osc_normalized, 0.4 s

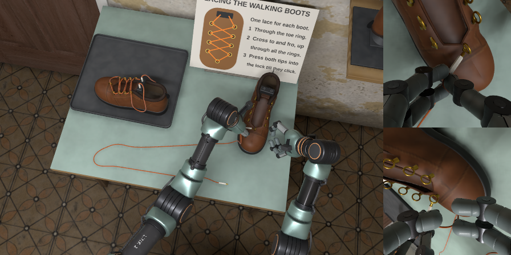R 694 -85 878, 29 58 -76, -65 -46 -60, 8, tips 0 -13 129, 12 12 131, -12 12 130. L 699 19 863, 26 -30 -92, -58 -81 10, 0, tips 0 4 147, 12 -6 148, -12 -4 148. Base. Camera 168 34 2144, 35 11 -93, 32 -95 1

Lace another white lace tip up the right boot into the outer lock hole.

[0.000, 0.000, 0.000, 0.000, 0.000, 0.000, 0.87, 0.000, 0.000, 0.000, 0.000, 0.000, 0.000, 0.000, 0.000, 0.000, 0.015, -0.041, -0.016, -0.015, 0.020, 0.022, 1.00, 0.000, 0.000, 0.000, 0.000, 0.000, 0.000, 0.000, 0.000, 0.000, 0.000, 0.000, 0.000]
